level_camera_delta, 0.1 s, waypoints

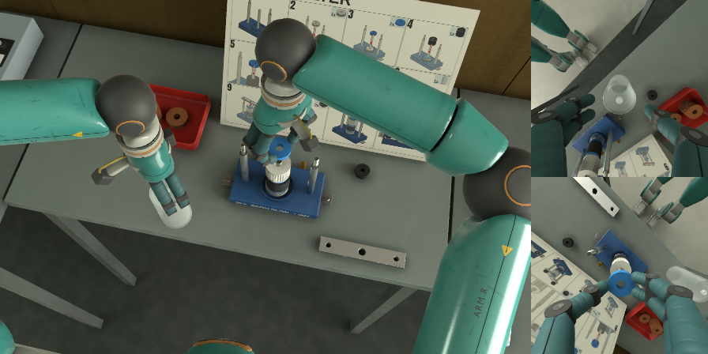R 25 716 378, 1 100 0, -84 0 -55, 30, tips 0 -23 145, 12 24 147, -12 24 146. L -167 753 327, 0 100 0, -54 0 84, 68, tips 0 43 145, 12 -41 147, -12 -42 147. Base. Camera 905, 0 91 41, 100 0 0

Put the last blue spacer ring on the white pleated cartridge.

R500543500501500501485t500504500i500496500m500498500 L500556501500499500501t500500500i500500500m500500500 B500500500
